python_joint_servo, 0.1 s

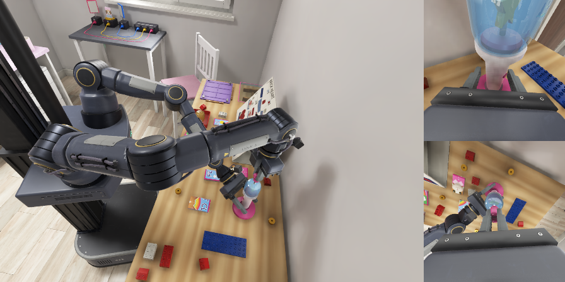R joints 24 59 52 52 -62 90 -172, 631 -286 242, 0 0 -100, 13 -99 0, 11. L joints -12 105 42 45 -12 -6 117, 640 -298 50, 53 -74 -41, -81 -58 0, 60. Torso joints 552. Base. Camera 368 -629 794, 18 67 -72, 98 -17 8
right.servo_j([0.411, 1.029, 0.911, 0.902, -1.090, 1.566, -2.999])
right.gripper.move(0.011)
left.servo_j([-0.202, 1.831, 0.736, 0.781, -0.203, -0.097, 2.048])
left.gripper.move(0.060)
torso.move(0.552)
base.move(0.000, 0.000, 0.000)

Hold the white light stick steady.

right.servo_j([0.420, 1.043, 0.912, 0.915, -1.101, 1.547, -2.996])
right.gripper.move(0.000)
left.servo_j([-0.202, 1.831, 0.736, 0.782, -0.202, -0.099, 2.048])
left.gripper.move(0.020)
